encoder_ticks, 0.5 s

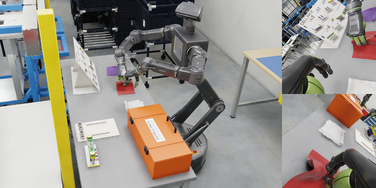R joints 77 24 -85 82 100 -57 -39, 496 10 51, 1 0 -100, 2 100 0, 0, tips 16 42 122, 23 58 124, 6 57 124, -10 43 56, -22 42 51. L joints 105 66 -99 103 103 -54 -10, 503 251 189, 3 -3 -100, -71 70 -4, 44, tips 15 -17 124, 24 -77 125, 6 -76 125, -10 -40 66, -22 -39 59. Torso joints 419. Base. Camera 911 1927 1257, -23 -80 -55, -97 25 3
2924,2322,1081,2977,3185,1399,1606,0,16,42,122,23,58,124,6,57,124,-10,43,56,-22,42,51,3240,2794,922,3216,3222,1435,1936,44,15,-17,124,24,-77,125,6,-76,125,-10,-40,66,-22,-39,59,419,0,0,2048

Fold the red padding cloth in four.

2980,2306,1083,2979,3215,1368,1637,0,17,58,116,22,51,122,5,50,121,-10,43,56,-21,41,51,3243,2793,924,3215,3225,1431,1937,44,15,-17,124,24,-77,125,6,-76,125,-10,-40,66,-21,-39,59,416,0,0,2048
